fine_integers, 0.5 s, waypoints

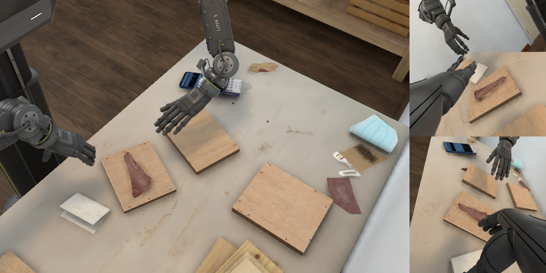R 311 -89 160, -18 -12 -98, 59 78 -21, 81, tips 13 -11 103, 18 90 104, 4 90 105, -10 91 102, -24 88 86. L 437 194 111, -6 -23 -97, 26 94 -24, 25, tips 47 -87 63, 22 -121 81, 3 -128 85, -15 -122 82, -34 -105 70. Camera 865 -380 978, -32 52 -79, 81 58 5
31122,-8877,16010,-9685,-28331,2596,8060,1285,-1098,10276,1768,8959,10403,356,9013,10482,-1032,9056,10176,-2375,8761,8591,43682,19365,11091,-4124,-30656,3733,2498,4692,-8712,6264,2219,-12098,8122,321,-12841,8531,-1475,-12181,8197,-3353,-10461,7011

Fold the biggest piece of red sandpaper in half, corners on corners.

31219,-9066,16230,-9671,-28314,2664,8060,1291,-1106,10274,1807,8905,10413,391,9077,10523,-1105,9019,10212,-2319,8759,8524,43693,19511,11362,-4120,-30608,3747,2456,4660,-8727,6269,2184,-12041,8155,327,-12844,8526,-1480,-12174,8206,-3356,-10392,7048
